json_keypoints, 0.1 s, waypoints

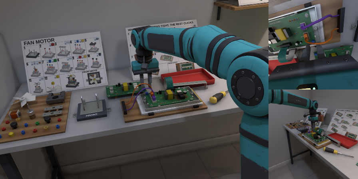R 649 296 90, 0 0 -100, -23 97 0, 21. Camera -210 266 566, 86 9 -50, 5 -100 -8
{"arm": {"points": [648.5, 296.3, 209.6, 653.8, 275.8, 89.7, 644.3, 316.1, 89.6]}}

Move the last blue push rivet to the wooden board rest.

{"arm": {"points": [648.4, 296.4, 204.9, 653.7, 276.0, 84.9, 644.2, 316.3, 84.8]}}
